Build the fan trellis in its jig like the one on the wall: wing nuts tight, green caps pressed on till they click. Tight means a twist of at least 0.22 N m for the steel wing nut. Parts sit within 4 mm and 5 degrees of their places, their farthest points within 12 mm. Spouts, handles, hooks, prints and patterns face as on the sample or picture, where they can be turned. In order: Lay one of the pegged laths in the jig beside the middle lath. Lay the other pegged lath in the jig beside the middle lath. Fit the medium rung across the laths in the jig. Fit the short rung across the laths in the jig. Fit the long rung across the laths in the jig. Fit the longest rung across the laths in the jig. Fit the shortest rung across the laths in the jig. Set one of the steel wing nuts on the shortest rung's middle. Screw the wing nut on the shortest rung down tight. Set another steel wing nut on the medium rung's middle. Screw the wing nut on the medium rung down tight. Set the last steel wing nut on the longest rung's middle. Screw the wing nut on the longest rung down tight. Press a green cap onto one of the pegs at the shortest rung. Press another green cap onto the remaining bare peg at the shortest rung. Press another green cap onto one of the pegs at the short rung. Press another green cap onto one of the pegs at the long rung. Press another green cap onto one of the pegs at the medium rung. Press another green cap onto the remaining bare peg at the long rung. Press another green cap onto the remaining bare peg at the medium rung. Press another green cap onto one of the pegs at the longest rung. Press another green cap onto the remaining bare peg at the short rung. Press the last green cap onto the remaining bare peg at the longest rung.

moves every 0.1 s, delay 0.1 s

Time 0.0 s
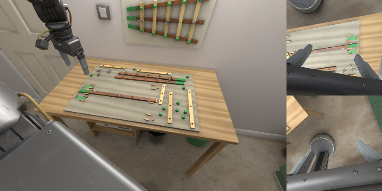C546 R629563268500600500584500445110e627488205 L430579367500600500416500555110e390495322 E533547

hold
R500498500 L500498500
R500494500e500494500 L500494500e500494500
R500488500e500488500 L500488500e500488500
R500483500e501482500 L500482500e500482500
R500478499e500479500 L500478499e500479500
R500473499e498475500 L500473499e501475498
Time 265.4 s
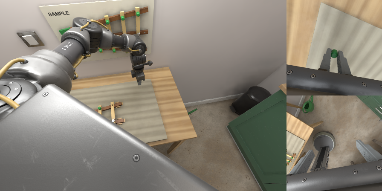C557 R629559272500600500584500446110e627485209 L493672390500600501531501405017e447571366 E532557

L452502458e447495493
L452502457
L453501458
L452501458
L455502461
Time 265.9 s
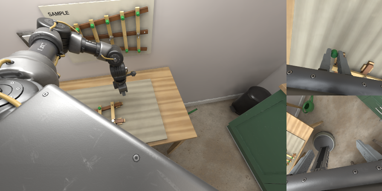C557 R629559272500600500584500446110e627485209 L466673367500600501531501405017e418569362 E532557

L460501465
L470501474
L482501484
L492501493
L498500498
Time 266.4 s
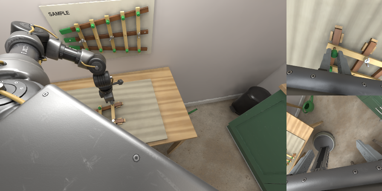C557 R629559272500600500584500446110e627485210 L451674354500600500531500405017e401568355 E532557

hold
hold
hold
L500505500
L500511500
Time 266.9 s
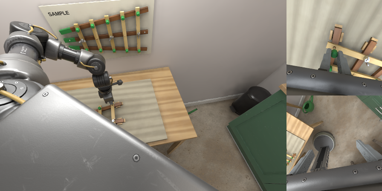C557 R629559272500600500584500446110e627485209 L450674353500600500531500405017e400568355 E532557

L500516499
L499517500
L499517500
L500514500
L500512500
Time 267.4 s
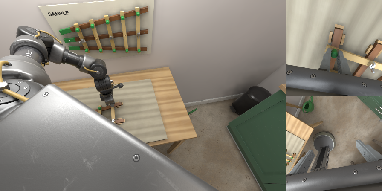C557 R629559272500600500584500446110e627485209 L450682353500600500531500405017e402572354 E532557

L500511500
L500511500
hold
hold
L499506500
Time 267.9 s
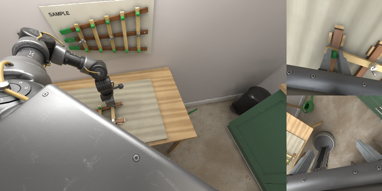C556 R629560272500600500584500446110e627485210 L450683354500600500531500405017e403573355 E532557

L499502500e501498501
L499499500
L500496500
L500495500
hold
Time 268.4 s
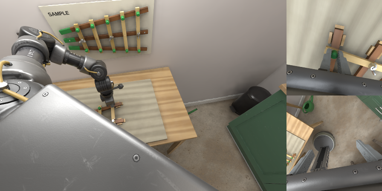C557 R629560272500600500584500446110e627485209 L450682353500600500531500405016e403572355 E532557

hold
hold
hold
L500502500
L500504500500501500515
